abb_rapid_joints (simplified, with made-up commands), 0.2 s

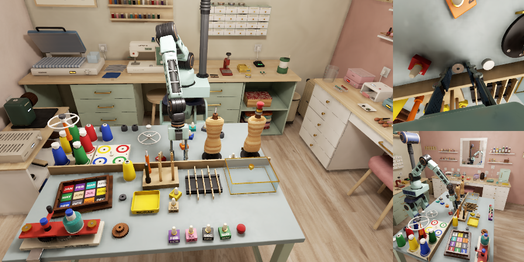R joints 21 48 20 99 -30 23 14, 611 -52 886, 26 2 -97, -5 100 0, 44. Torso joints 420. Base. Camera 1508 -73 1683, -82 9 -57, 9 100 3
MoveAbsJ [21.1,47.5,19.8,98.9,-29.6,23.0,13.9], v10, fine, tool0;
g_MoveTo 43.9;
Set_torso [419.8];
Set_base [0.0,0.0,0.0];

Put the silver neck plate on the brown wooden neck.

g_MoveTo 26.9;
